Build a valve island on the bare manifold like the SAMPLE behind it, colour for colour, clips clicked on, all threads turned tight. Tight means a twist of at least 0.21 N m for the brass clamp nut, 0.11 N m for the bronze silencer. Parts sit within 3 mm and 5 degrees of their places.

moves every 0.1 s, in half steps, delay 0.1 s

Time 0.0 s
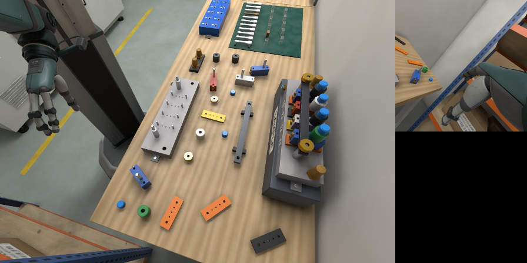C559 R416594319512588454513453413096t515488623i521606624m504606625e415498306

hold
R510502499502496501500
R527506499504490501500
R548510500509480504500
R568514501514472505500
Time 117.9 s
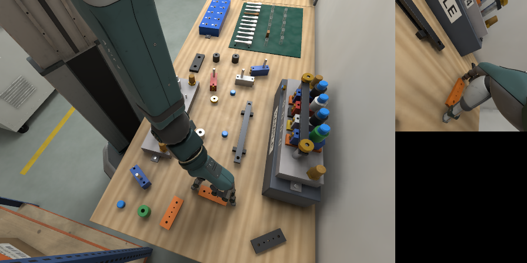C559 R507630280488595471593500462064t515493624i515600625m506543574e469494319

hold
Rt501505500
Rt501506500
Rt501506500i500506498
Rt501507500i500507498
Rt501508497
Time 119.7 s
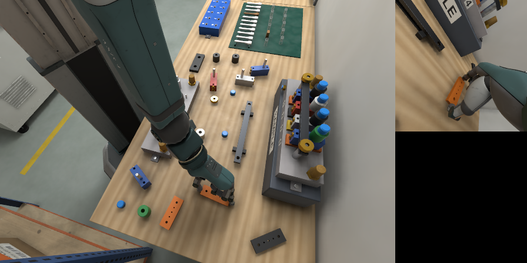C559 R508630280488595471593500462048t515507621i515597626m506543570e469494319

R500486500
R500486500
R500486500
R500490498
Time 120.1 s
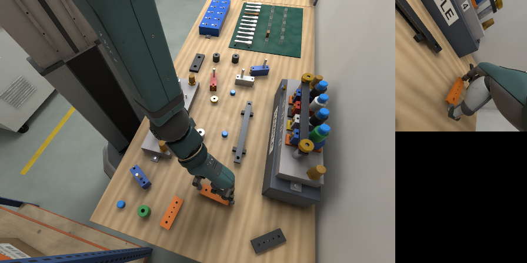C559 R508627280488595471593500462048t515507621i515596626m506543570e469491319

hold
hold
hold
R491492515
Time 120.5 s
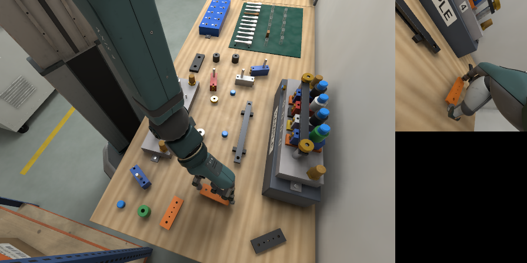C559 R507626280488595471593500462048t515507621i515596626m506543570e469490319

R481482530500498500500
R468474545
R460468555
R455464565502498500500
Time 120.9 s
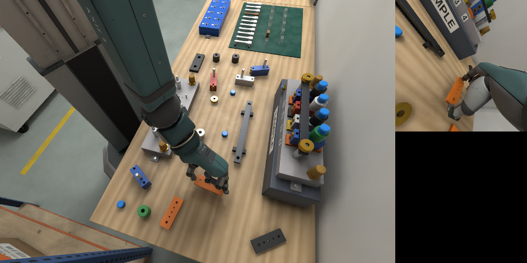C559 R502621288489595471593499463048t515507621i515596626m506543570e470483320

R451460568
R451460568502498500500
R451462568502498500500
R452462570502496500500
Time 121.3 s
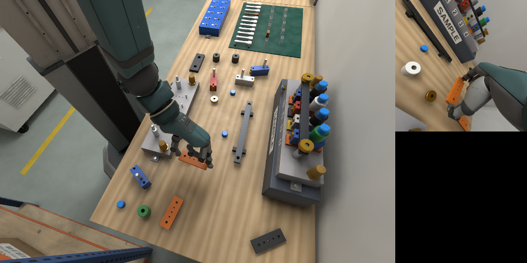C559 R490612304490595471594499465048t515507621i515596626m506543570e471474323

R452462570
R450466570502496500500
R450472572502496500500
R450486570502494500500
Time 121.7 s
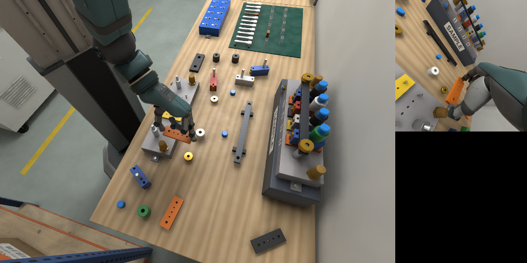C559 R481606318492596472595499467048t515507621i515596626m506543570e472468326

R453506566502494500500
R462534553
R473552540502496500500
R485552522
